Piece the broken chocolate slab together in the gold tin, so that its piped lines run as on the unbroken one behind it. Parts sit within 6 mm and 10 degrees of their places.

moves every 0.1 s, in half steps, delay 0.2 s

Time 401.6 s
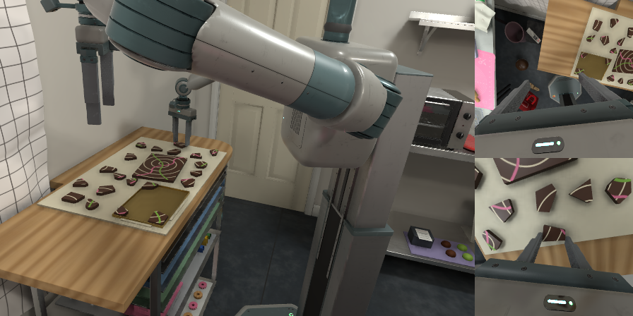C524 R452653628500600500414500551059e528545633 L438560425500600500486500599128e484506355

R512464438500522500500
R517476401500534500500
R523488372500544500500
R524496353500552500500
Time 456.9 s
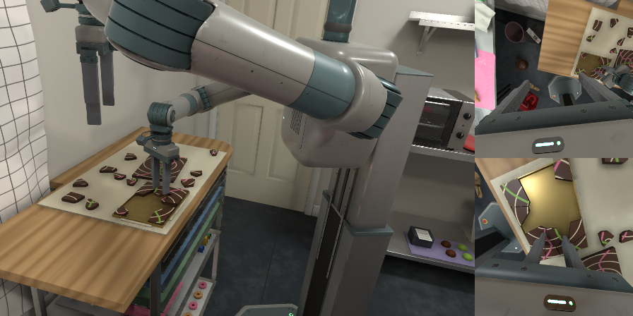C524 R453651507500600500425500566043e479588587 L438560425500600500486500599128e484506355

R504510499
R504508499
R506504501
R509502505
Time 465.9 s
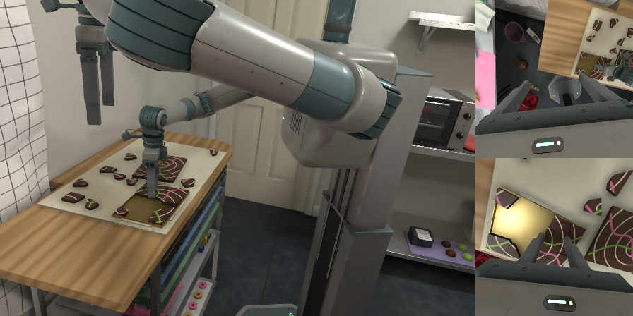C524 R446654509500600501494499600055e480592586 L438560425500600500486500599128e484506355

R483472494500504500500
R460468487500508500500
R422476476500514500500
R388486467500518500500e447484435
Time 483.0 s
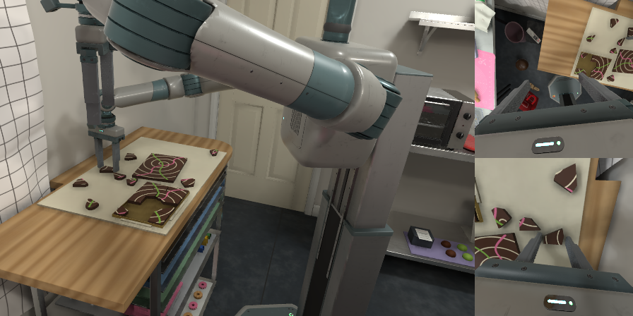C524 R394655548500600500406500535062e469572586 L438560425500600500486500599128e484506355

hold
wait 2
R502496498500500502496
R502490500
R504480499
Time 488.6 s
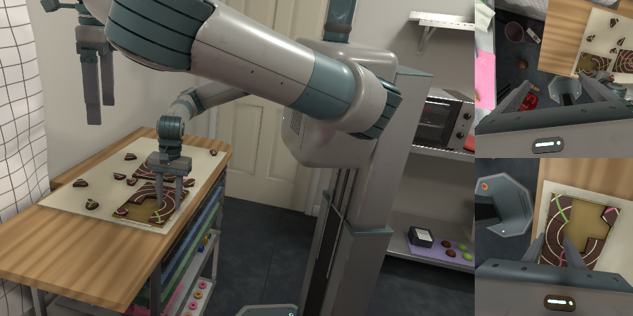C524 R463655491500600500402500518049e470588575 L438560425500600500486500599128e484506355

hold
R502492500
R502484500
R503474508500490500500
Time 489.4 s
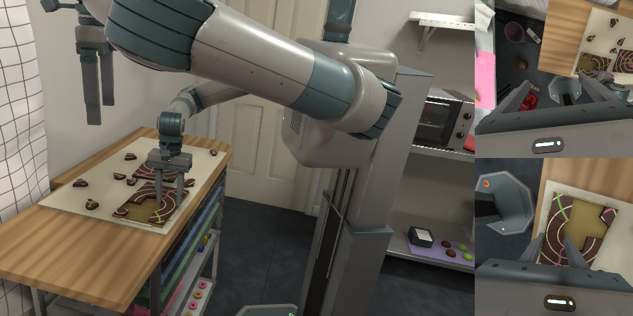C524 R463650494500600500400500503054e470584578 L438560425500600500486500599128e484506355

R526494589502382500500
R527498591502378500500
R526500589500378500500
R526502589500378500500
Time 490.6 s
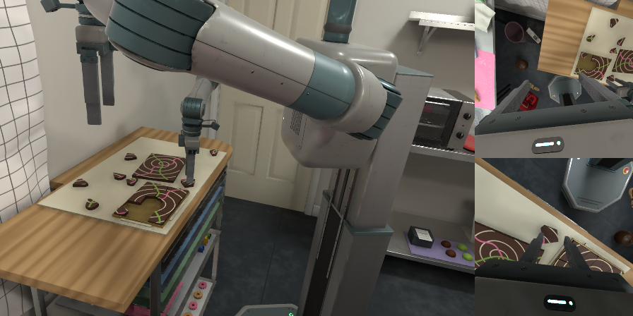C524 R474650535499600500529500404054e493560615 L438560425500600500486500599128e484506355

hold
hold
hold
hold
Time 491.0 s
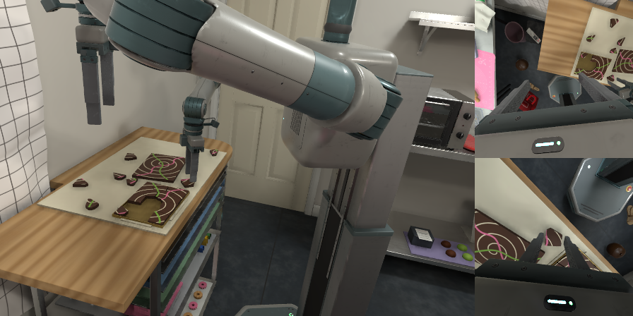C524 R475651537499600500538500408054e494559616 L438560425500600500486500599128e484506355

R502506500500500500506
R502514500
R502520498
R502520498
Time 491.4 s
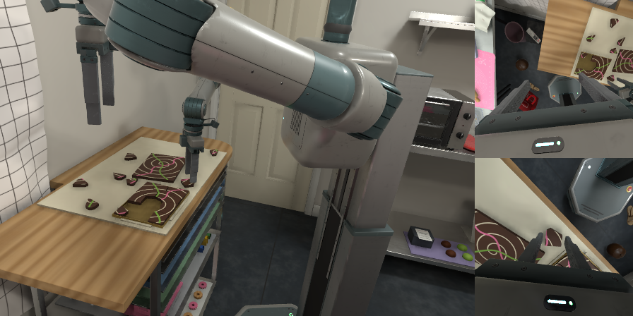C524 R475653537500600500538500408060e494560615 L438560425500600500486500599128e484506355

R502516498
R502510500
hold
hold
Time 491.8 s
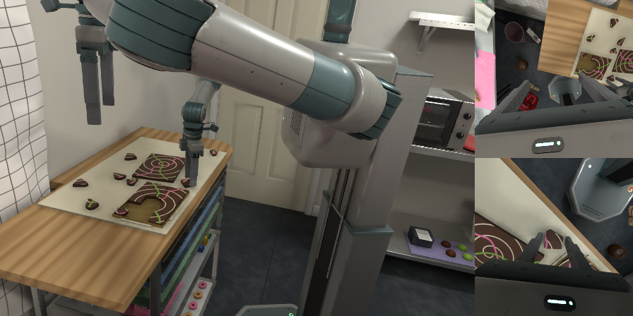C524 R475655537500600500538500408060e494561615 L438560425500600500486500599128e484506355

R502498498
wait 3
R504498497500500500483
hold
R502498500
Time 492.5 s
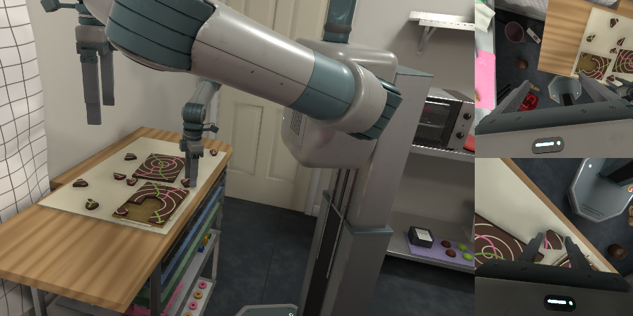C524 R475656537500600500538500408047e494562615 L438560425500600500486500599128e484506355

hold
R502496500500500500496
R502490498
R502480498
R502470498500502500500
R499462494500508500500
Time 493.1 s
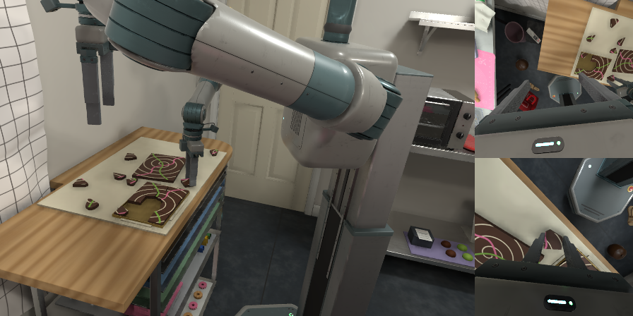C524 R475654536500600500538500408046e494561615 L438560425500600500486500599128e484506355

R487462478500526500500
R470466458500550500500
R448478430500582500500
R433488410500606500500
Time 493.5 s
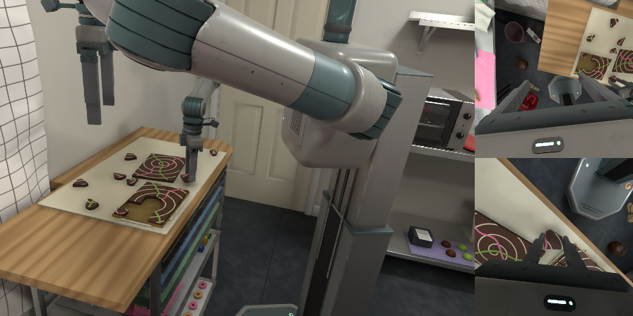C524 R472648533500600500524500403046e491560613 L438559425500600500486500599128e484506355

R423496397500622500500e412538405
R421498394500628502500e416536400
R421498394500630502500e425540397
R421500394500630502500e435544396
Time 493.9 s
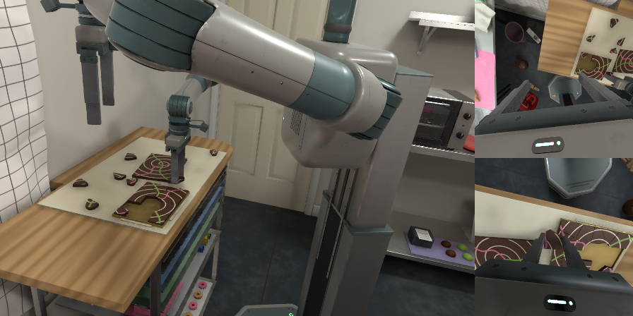C524 R459647516500600500455500411046e476566598 L438560425500600500486500599128e484506355

R423504395500628502500e443544395
R426508399500624502500
R431508410500612502500
R441508423498598502500
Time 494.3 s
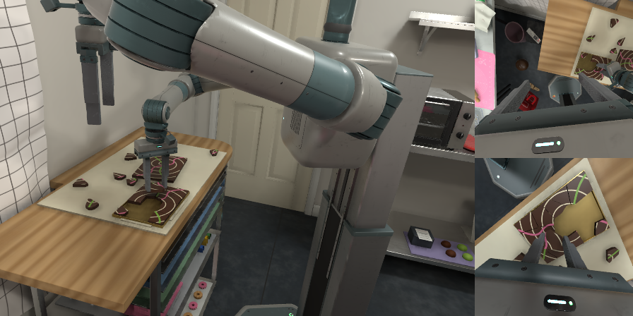C524 R444648497500600501404501471046e465574579 L438560425500600500486500599128e484506355

R456506441498576502500
R468504458498554502500
R480502474500532502500
R490500487500518502500
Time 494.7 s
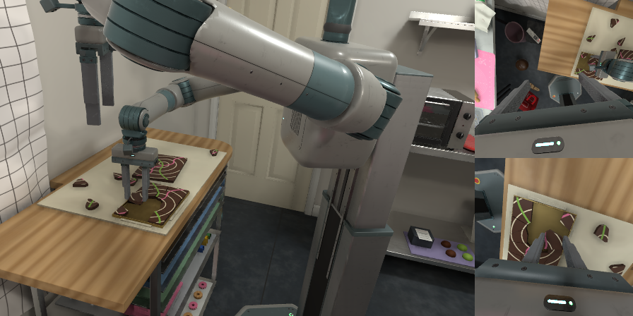C524 R435650486500600500403500522046e461579566 L438560425500600500486500599128e484506355

hold
hold
hold
R504502499
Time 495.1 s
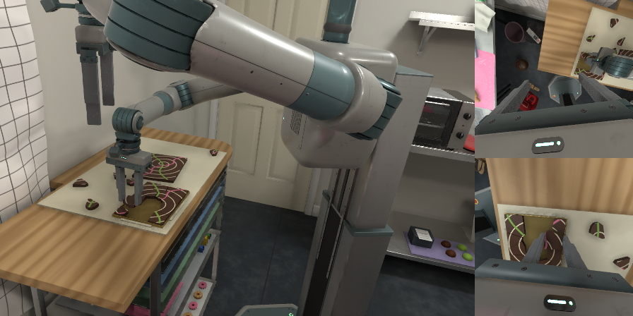C524 R433650484500600500405499530046e461580564 L438560425500600500486500599128e484506355

R504508499
R504512499
R502512500
R502510500
R502510500
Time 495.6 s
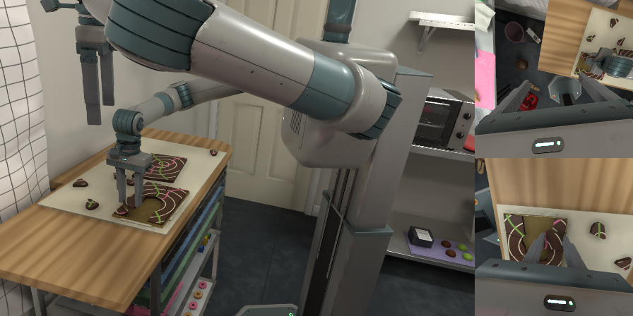C524 R434652484500600500405500530046e461581564 L438560425500600500486500599128e484506355

R498506500
R496502503
R494500503
R494498503
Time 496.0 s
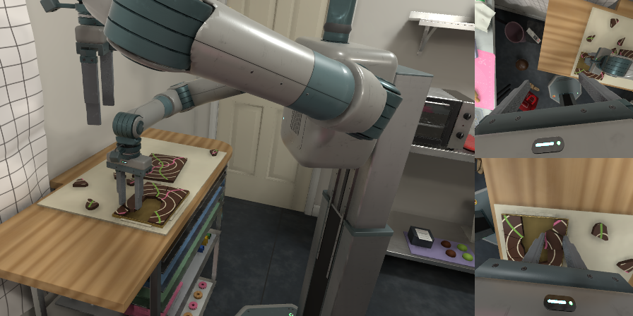C524 R433654484500600500405500530046e462581564 L438560425500600500486500599128e484506355

R494500503
R496500503
R500504502
R502506502
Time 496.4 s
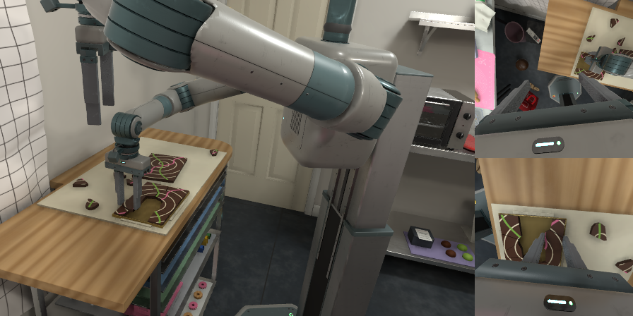C524 R432654484500600500405500530046e462581564 L438560425500600500486500599128e484506355

R502504500
hold
hold
R502498500500500500510
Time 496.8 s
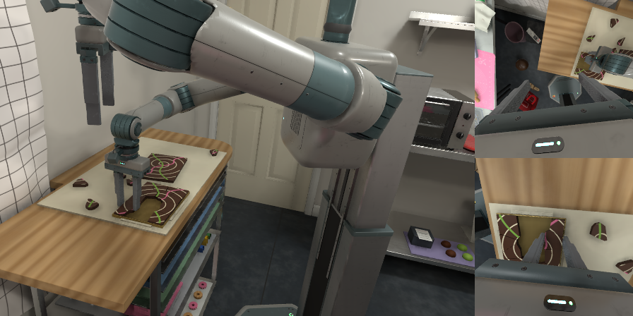C524 R432655485500600500405500530046e462582564 L438560425500600500486500599128e484506355

R502498500500500500505
hold
R502488500
R501478504500496500500
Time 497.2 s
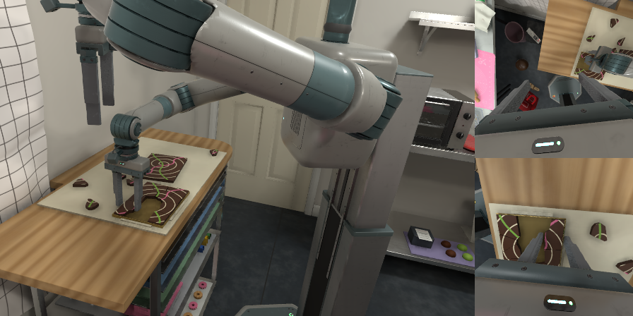C524 R432655484500600500405500530051e462582564 L438560425500600500486500599128e484506355

R494468517500484500500
R487464536500468500500
R474472564500440500500e501454548
R464482590500416500500e504442562
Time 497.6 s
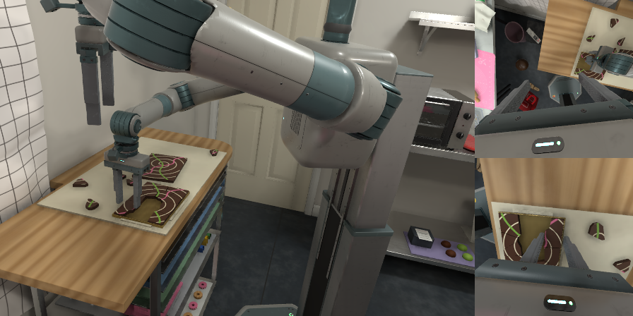C524 R431651486500600500403500524051e461579566 L438560425500600500486500599128e484506355

R456492605500402500500e511444567
R452496609500398500500
R452498609500396500500
R454500609500396500500
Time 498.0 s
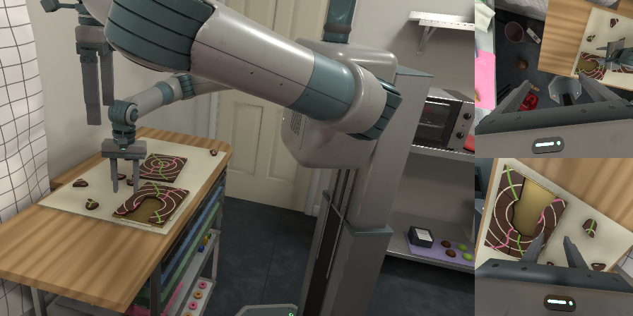C524 R424648502500600500404500473051e463569579 L438560425500600500486500599128e484506355

R454502605500398500500
R457504601500404500500
R464506590500414502500
R471506571500432502500
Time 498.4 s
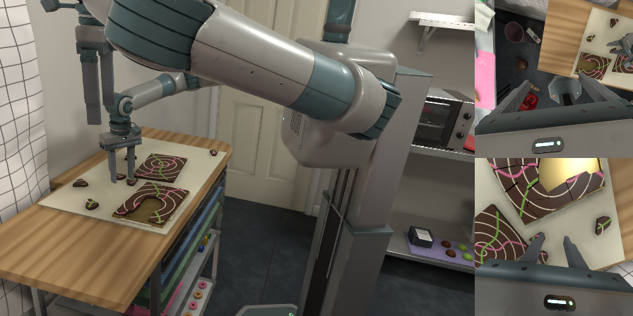C524 R414649524501600500445500417051e468564588 L438560425500600500486500599128e484506355

R478504549500450502500
R488502530502468502500
R494500515
R501498504500494500500
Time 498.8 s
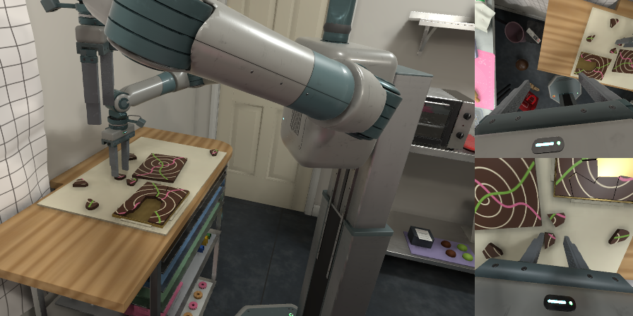C524 R410650535500600500477500403051e470563592 L438560425500600500486500599128e484506355

R502496500500498500500
hold
hold
hold
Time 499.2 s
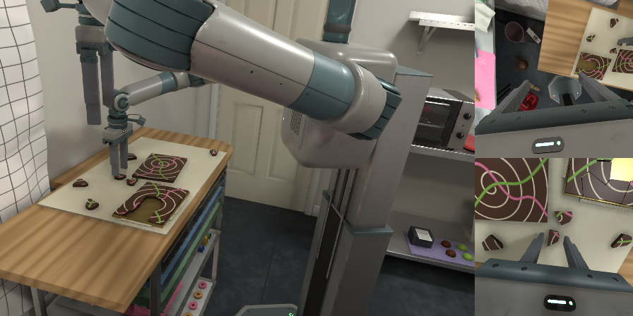C524 R409650535500600500480500402051e470563592 L438560425500600500486500599128e484506355

hold
hold
R501496496
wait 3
R502506500500500500492e495500493
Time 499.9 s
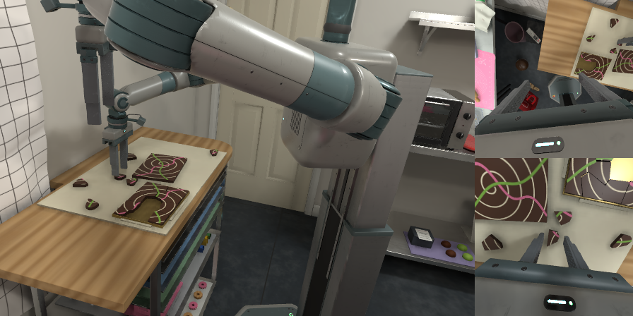C524 R409650535500600500480500402051e470563592 L438560425500600500486500599128e484506355

R504516499e495504491
R504522499
R504522499
R502516500
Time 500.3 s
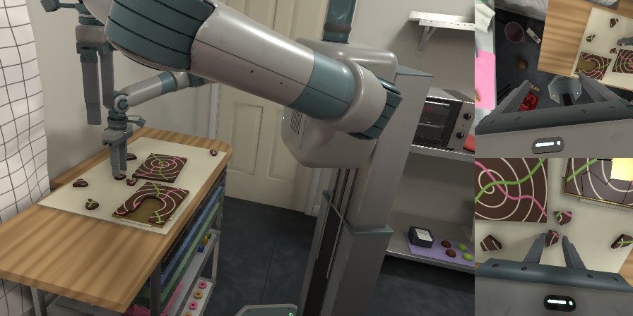C524 R409653535500600500480500402043e470563591 L438560425500600500486500599128e484506355

R502510500
hold
hold
hold
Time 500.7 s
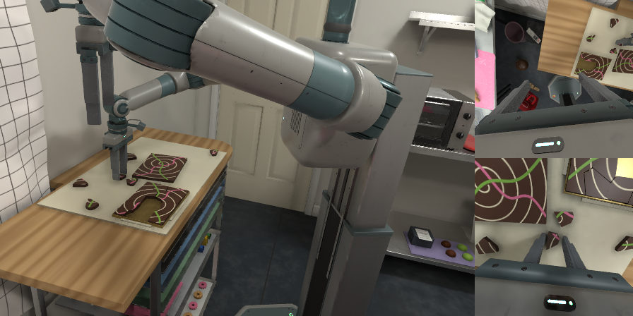C524 R409656535500600500480500402043e470564591 L438560425500600500486500599128e484506355

R502496500500500500484
hold
hold
hold
hold
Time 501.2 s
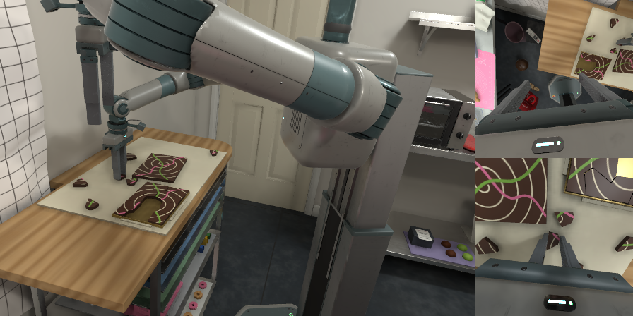C524 R409655535500600500480500402031e470564591 L438560425500600500486500599128e484506355

R502490498500500502495
R502480498
R504468497500502500500
R505460495500506500500
R510460483500524500500
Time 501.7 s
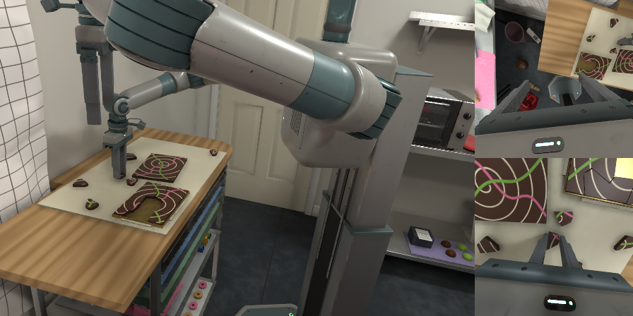C524 R409653535500600500480500402031e470563592 L438560425500600500486500599128e484506355

R516466468500546500500
R523478448500572500500
R532488435500592498500
R537496428500606498500
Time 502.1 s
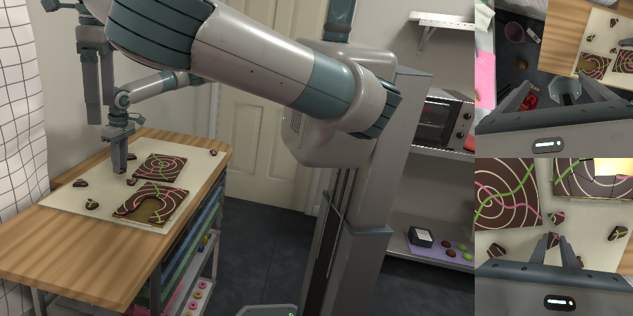C524 R412647529499600500449500414031e469562591 L438560425500600500486500599128e484506355

R536498426500612500500
R538498424500612500500
R536498426500612500500
R536498424500614500500
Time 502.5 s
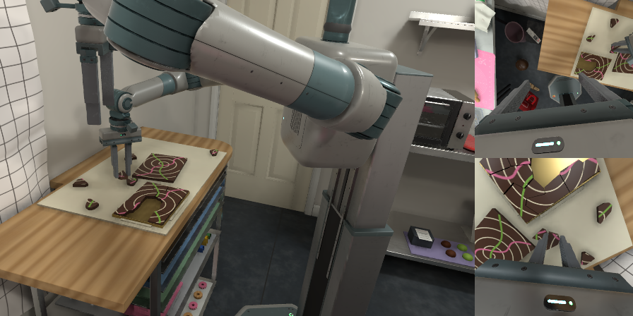C524 R418647515500600500406500466031e467567586 L438560425500600500486500599128e484506355

R536500424500614498500
R536500424500614500500
R538502424500612500500
R538504424500614500500e487536447
